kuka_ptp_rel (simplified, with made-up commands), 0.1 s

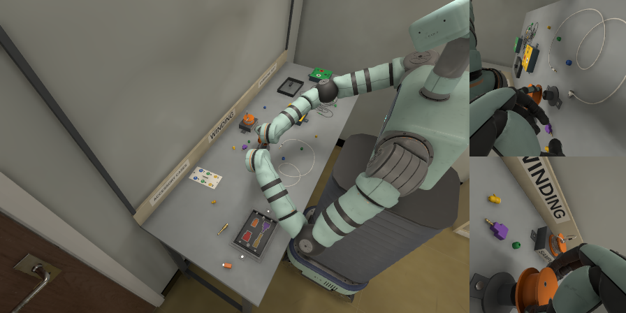R joints 73 0 -78 57 79 -133 140, 497 5 69, -11 -39 -91, 89 -45 8, 37, tips 13 15 104, 17 63 105, 3 65 105. L joints 18 33 -11 112 89 -92 -41, 447 182 104, 42 0 -91, 1 100 0, 13, tips 14 -21 91, 15 -57 92, 5 -37 62. Torso joints 296. Base. Camera 163 737 906, 36 -52 -77, -85 -53 -3

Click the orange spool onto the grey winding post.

R: PTP_REL {A1 -0.18, A2 -0.07, A3 -0.15, A4 -0.17, A5 -0.32, A6 0.37, A7 -0.14}
R: GRIP(21.5)
R: SET_thumb({thumb_x 0.9, thumb_y 3.0, thumb_z -1.9})
R: SET_index({index_x 0.5, index_y -2.4, index_z -0.7})
L: GRIP(13.3)
